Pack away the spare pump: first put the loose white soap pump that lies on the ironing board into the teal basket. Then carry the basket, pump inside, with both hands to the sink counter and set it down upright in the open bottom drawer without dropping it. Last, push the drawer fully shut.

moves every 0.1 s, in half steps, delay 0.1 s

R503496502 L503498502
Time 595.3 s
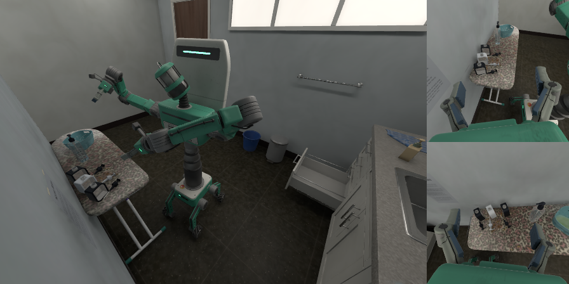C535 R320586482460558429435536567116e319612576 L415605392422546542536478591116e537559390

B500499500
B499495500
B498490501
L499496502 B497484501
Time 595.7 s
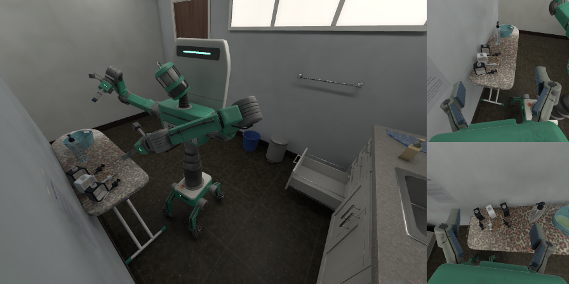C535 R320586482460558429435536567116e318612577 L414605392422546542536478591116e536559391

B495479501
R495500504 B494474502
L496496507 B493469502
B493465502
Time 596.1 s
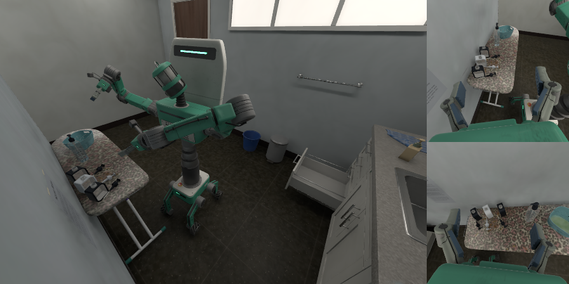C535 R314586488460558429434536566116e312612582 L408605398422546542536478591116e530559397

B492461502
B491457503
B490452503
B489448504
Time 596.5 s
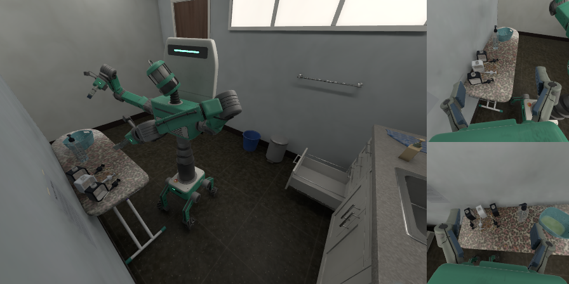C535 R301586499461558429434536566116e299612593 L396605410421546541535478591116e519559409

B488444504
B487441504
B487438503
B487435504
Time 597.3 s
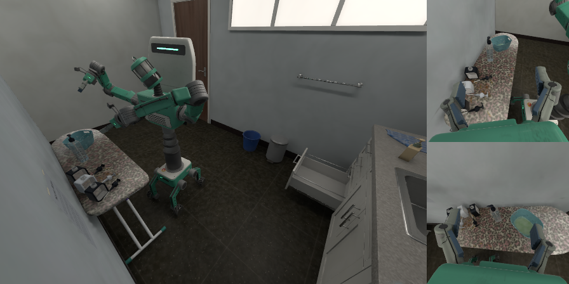C535 R261586532462558428432536564116e259612625 L358605446421546540533478592116e483559446

B485426505
B484425505
B484425505
B484425505
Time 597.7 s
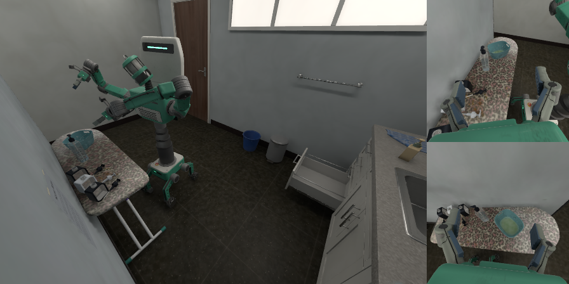C535 R237586552464558427431536563116e234612644 L335605466420546538532478592116e460559469

B485425505
B485425504
B484426504
B484428505
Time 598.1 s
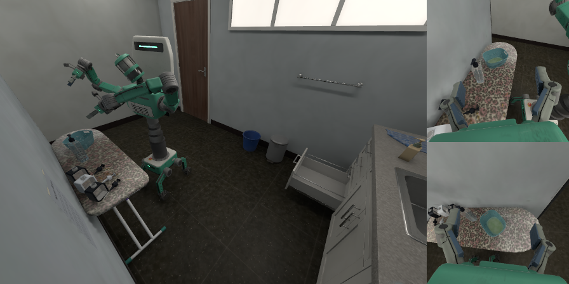C535 R213586571465558427431536562116e208612663 L312605487420546537530478593116e437559491

B485429505
B486432504
B486434504
B487437504
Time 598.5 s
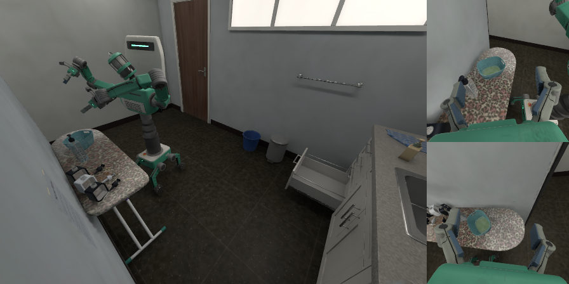C535 R189586589466558426430536561116e183612681 L290605506419546536529478593116e415559512

B488440504
B488443503
B488446503
B489450503
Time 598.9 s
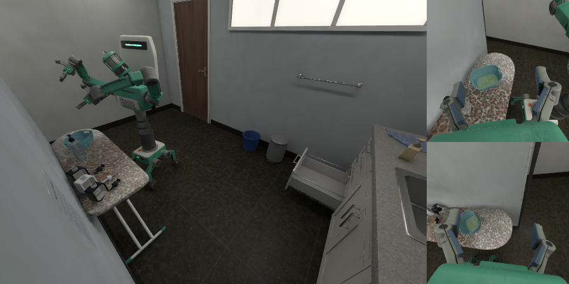C535 R170586603466558426429536561116e162612696 L271605522419546535528478593116e396559529

B491454503
B492459503
B492463503
B493468502
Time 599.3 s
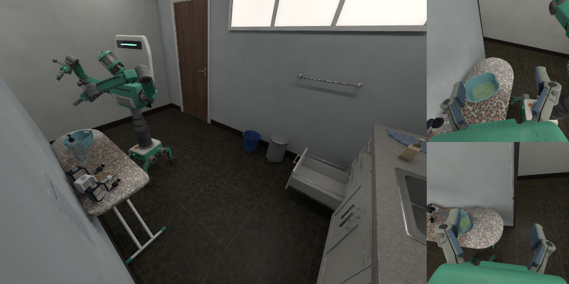C535 R155586614467558426429536560116e146612707 L257605533418546535527478594116e381559543

B494472501
B495477501
B496482501
B497488501
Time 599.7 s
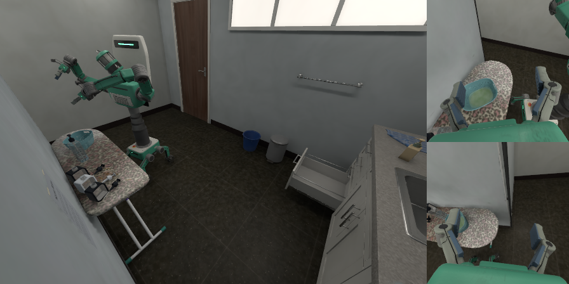C535 R146586621467558426428536560116e136611714 L249605540418546534527478594116e372560551

B499493501
hold
hold
hold
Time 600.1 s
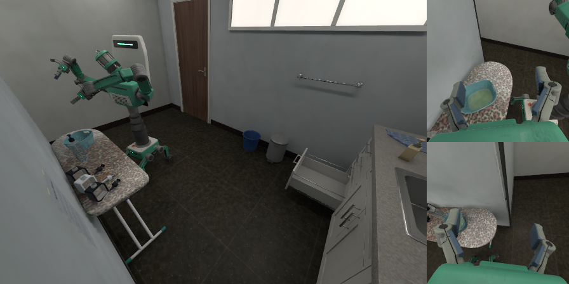C535 R144586622468558426428536560116e133611716 L247605542418546534527478594116e369560553

hold
hold
hold
hold
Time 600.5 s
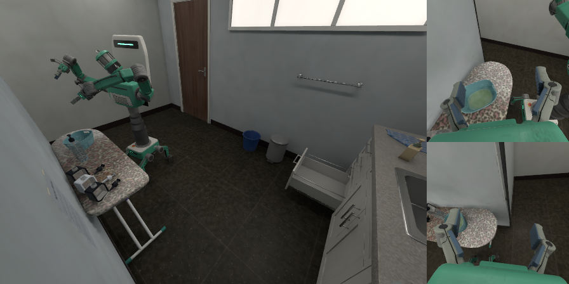C535 R145586622467558426428536560116e133612716 L247605542418546534527478594116e369559553

hold
hold
L509498491501498503493
L514500478502494505487
L526506457500490512500
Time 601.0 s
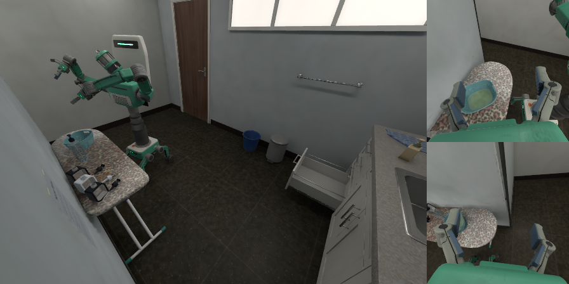C535 R144586622468558426428536560116e133612716 L247605541418546534526478594116e369560553

L537510441500486516480
L550516422501480519500
L556522412503478520494
L559530409501476519500
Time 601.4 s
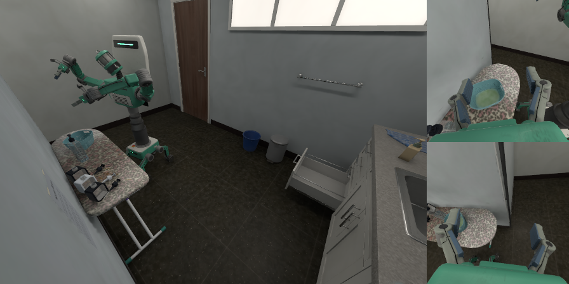C535 R144586622468558426428536560116e133612716 L254607529410537525519480596096e379568550

L562536413500474516493
L565540420501474514500
L567546425500474512494
L569550429500474509500
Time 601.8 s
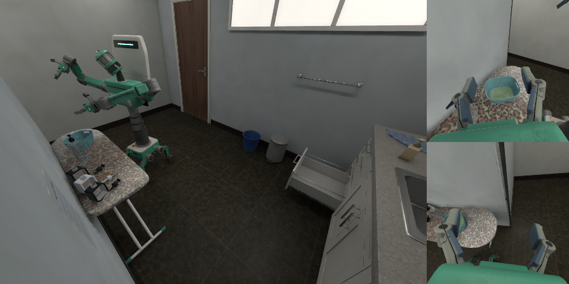C535 R144586622468558426428536560116e133612716 L267615511404525509504480598083e391583547

L572552432501474507493e549566507
L575556439502474505500
L575558443500474504494
L574558445499474502500
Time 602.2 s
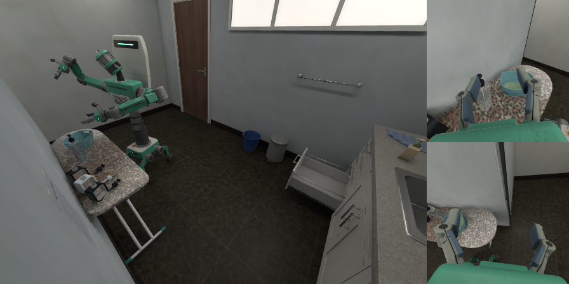C535 R144586622468558426428536560116e133612716 L282627496402520490486480597069e402596549

L570556445497474501493
L557544438494472499500
L544532429492470498494
L532520417490468497500
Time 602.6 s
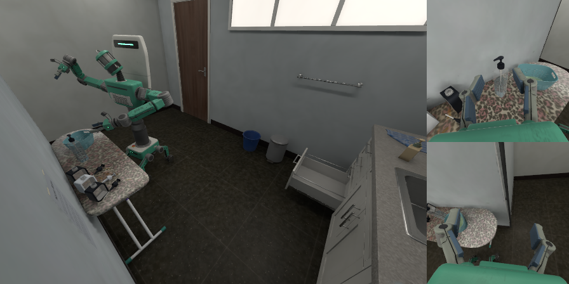C535 R145586622467558426428536560116e133612716 L296639484406518471468482593056e409607552

L527514410490466494500
L528514408489464491500
L534520409491462491500
L545530415497462489500
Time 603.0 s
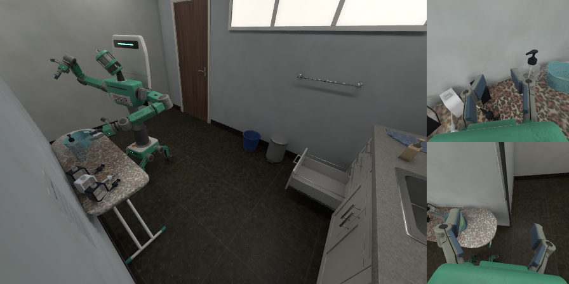C535 R145586622467558426428536560116e133612716 L302643465416519449446490584050e407613550

L554536420501462487500
L558540429503464486500
L562548438506466485500
L562556454509472484500
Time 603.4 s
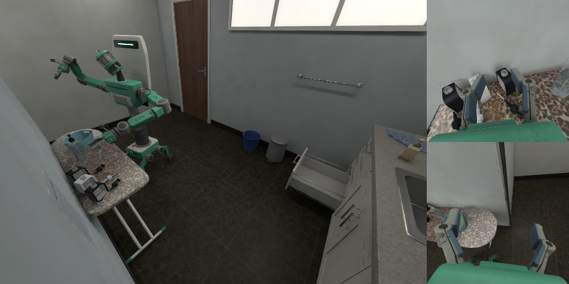C535 R145586622467558426428536560116e133612716 L311650449432525431428496569050e405620547

L560564469513478484500
L558568482518484485500
L555568492521488487500
L548562499521490487500
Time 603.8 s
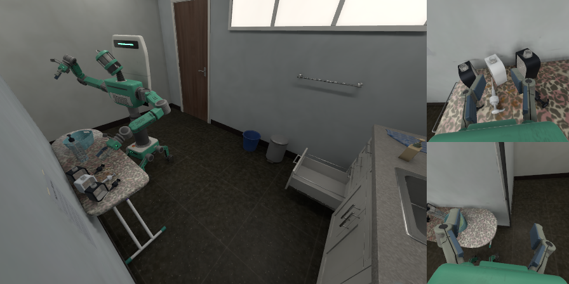C535 R145586622467558426428536560116e133612716 L326666440451540422415500553050e403620546

L540552502517492489500
L529536502512494491500
L517520503507496495500e485484490
L508506502e487486490
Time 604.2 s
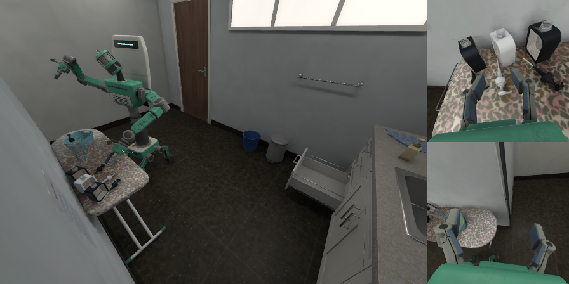C535 R145586622467558426428536560116e133612716 L334678440459553426413500548050e401616545

Le493490496
hold
L499496502
hold
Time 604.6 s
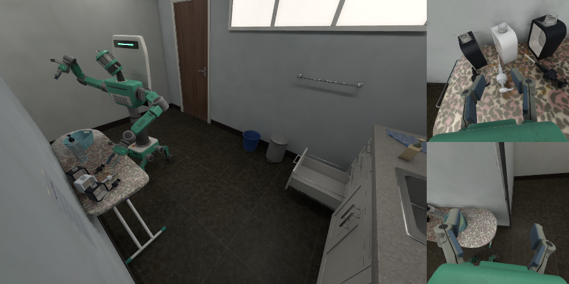C535 R145586622467558426428536560116e133612716 L335679440460554426412500548050e400614544

hold
hold
L498494503
hold
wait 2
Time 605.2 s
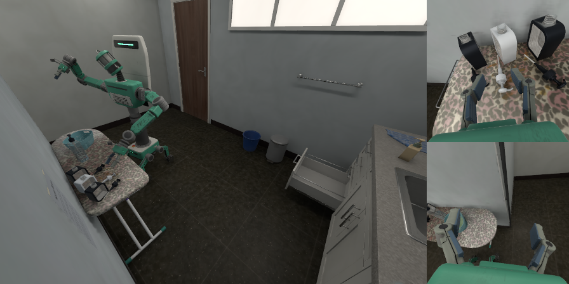C535 R145586622467558426428536560116e133612716 L335679440460554426412500548050e400614544

L499506497
L496518491
L489540483
L484556475500502500500
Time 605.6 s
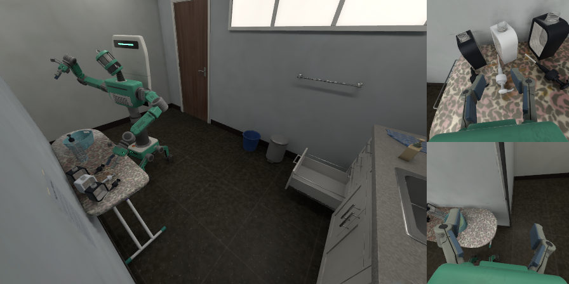C535 R145586622467558426428536560116e133612716 L334681438460554426412500548050e399615543

L484562475
L486558476500500500500
L489550483
L491542488
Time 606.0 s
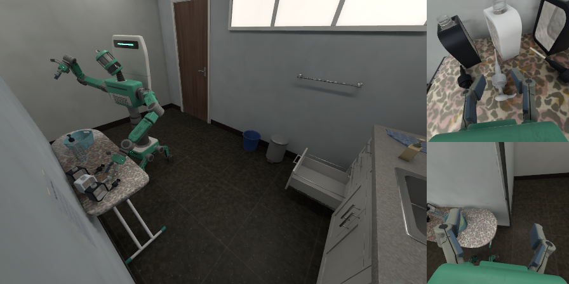C535 R145586622467558426428536560116e133612716 L331695433459555427412500548050e391623538

L495528493
L497516496500500500476
L500504496
L497498496
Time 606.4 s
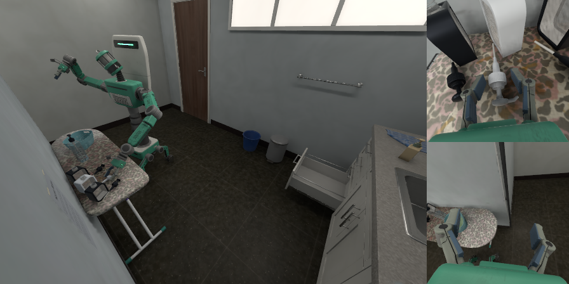C535 R145586622467558426428536560116e133612716 L330701431459555427412500548050e387629536

hold
L499496502
hold
hold
L501496503500500500492
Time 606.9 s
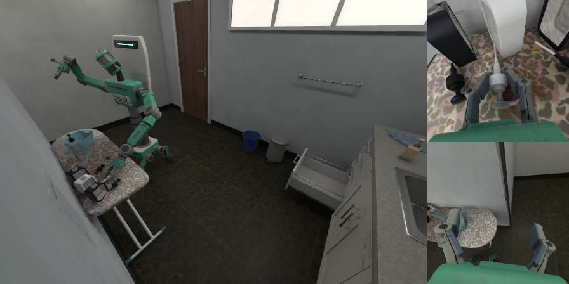C535 R145586622467558426428536560116e133612716 L330701430459555427412500548032e385629535

hold
hold
hold
L501492503
L504482505
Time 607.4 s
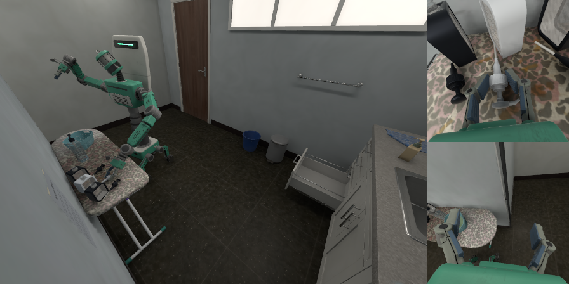C535 R145586622467558426428536560116e133612716 L330701430459555427412500548032e385629535

L508468511
L510452515
L512434523
L517420530
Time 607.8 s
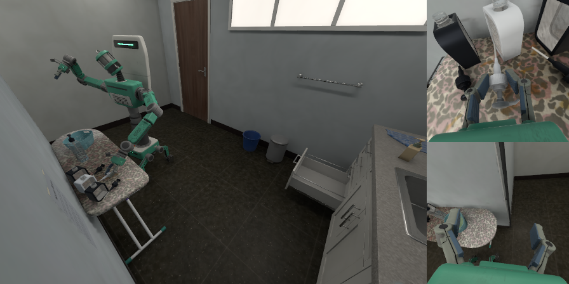C535 R145586622467558426428536560116e133612716 L331694432460554427412500548032e389624537

L517410539e549444532
L511406545500500500500e548450533
L496410553500498500500e546458537
L480414557500496500500
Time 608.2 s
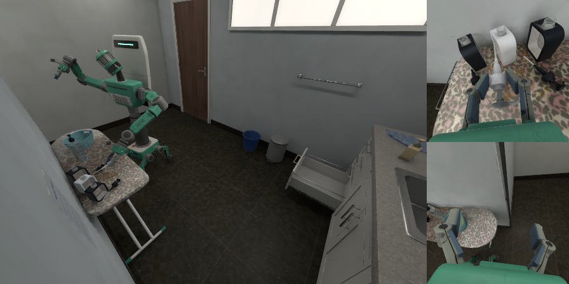C535 R145586622467558426428536560116e133612716 L334675440460554426412500548032e399613543

L463424562501494498500
L450428566500494500500
L438432571500494500500
L433434571502494501500
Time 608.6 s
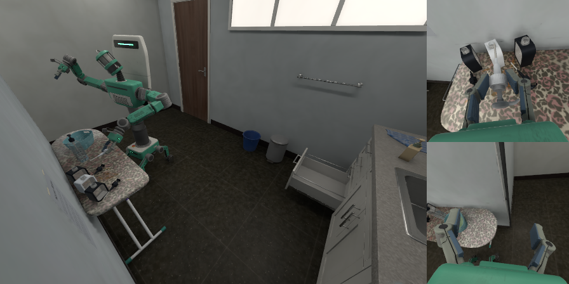C535 R145586622467558426428536560116e133612716 L326660453463554425410500544032e406608549

L431434571502492501500
L432434570500492500500
L432436572501492498500
L433436571501492498500
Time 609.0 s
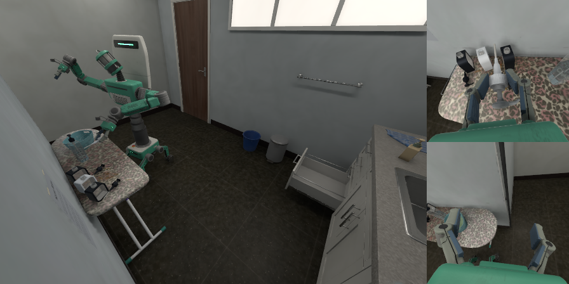C535 R145586622467558426428536560116e133612716 L311647468467555423408500539032e404603549

L431440571502492501500
L429448570502490501500
L424458570501490498500
L421468568501488498500
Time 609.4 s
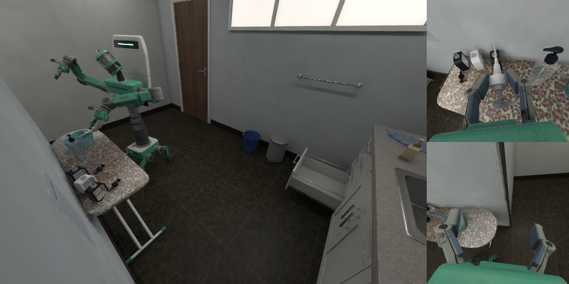C535 R145586622467558426428536560116e133612716 L296635483473556422405499532032e395594545

L416478570502486501500
L413486571502484501500e386458471
L411492570503484499500
L410494567503484499500
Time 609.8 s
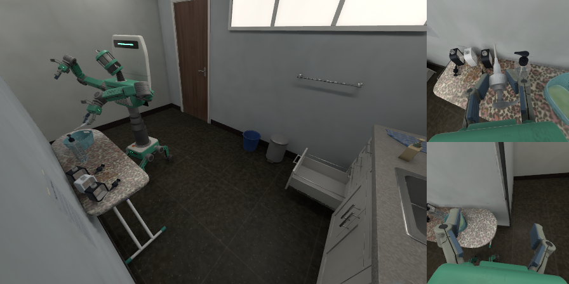C535 R144586622467558426428536560116e133612716 L278631497481557420402499522032e374583539

L410494567500484500500
L411494570500484500500
L413494571502484501500
L414494569502484501500
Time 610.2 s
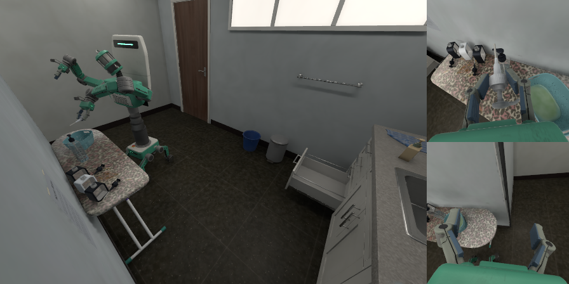C535 R144586622467558426428536560116e133612716 L258631511491557419401500510032e346576537

L415494567502484501500
L418494565502486501500
L430494555502488501500
L447494542500492500500
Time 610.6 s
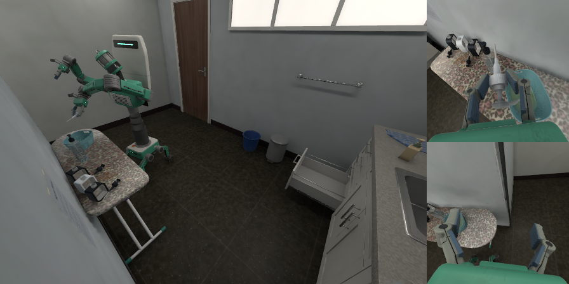C535 R144586622467558426428536560116e133612716 L240630525501559419400500499032e320575543

L467496527500494500500
L481496517e466498520
L495496509e481496514
L501496503500500500500
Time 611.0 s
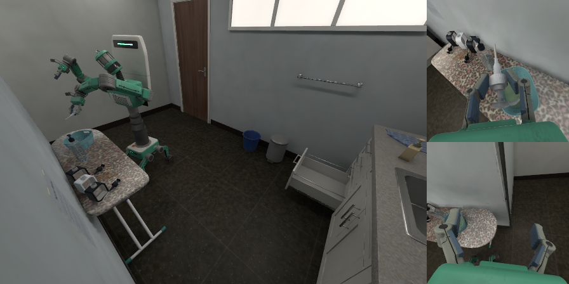C535 R144586622467558426428536560116e133612716 L233630531504559419400500495032e309575548

hold
hold
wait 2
L506496501
L507496499
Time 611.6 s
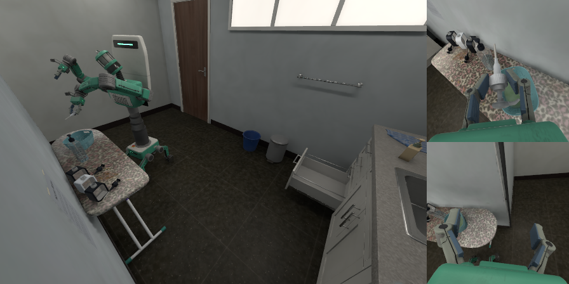C535 R144586622467558426428536560116e133612716 L233630531504559419400500495032e308574549

hold
hold
hold
L499508502503498502500
L494524499506498501500
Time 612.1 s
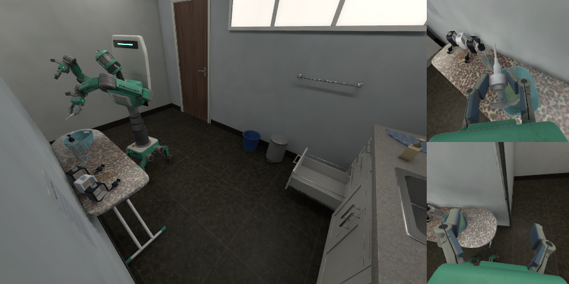C535 R144586622467558426428536560116e133612716 L233630530504559419400500495032e309574548

L484548496513500501500
L475572495521500500500
L469590494524500502500
L465602492528500504500
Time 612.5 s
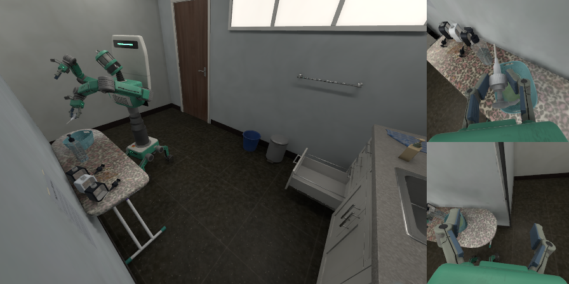C535 R144586622467558426428536560116e133612716 L229640530505566425400500494032e305580546

L470604492528500504500
L476600494527500501504
R504498500 L484594496524502502500
R506500497500498500491 L493588496523502504500
